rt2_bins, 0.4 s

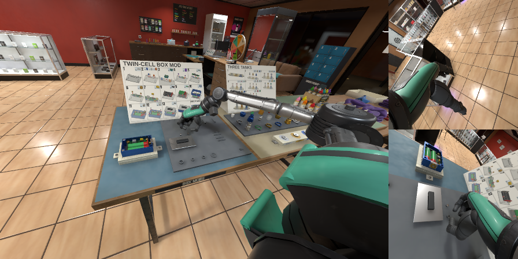R 502 -376 28, 4 3 -100, 77 64 5, 7, tips 18 31 106, 18 63 108, 7 43 74, -10 40 66, -21 39 59. L 477 359 298, 0 0 -100, -85 -53 0, 96, tips 15 12 123, 21 -106 124, 4 -106 125, -13 -107 122, -28 -104 102. Base. Head -40 30. Camera 133 -59 393, 58 -56 -59, -64 -76 9

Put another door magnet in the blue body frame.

0 128 125 126 128 128 128 236 128 128 128 128 128 128 128 128 128 128 128 128 128 128 128 128 128 128 128 128 128 0 128 128 128 128 128 128 128 128 128 128 128 128 128 128 128 128 128 128 128 128
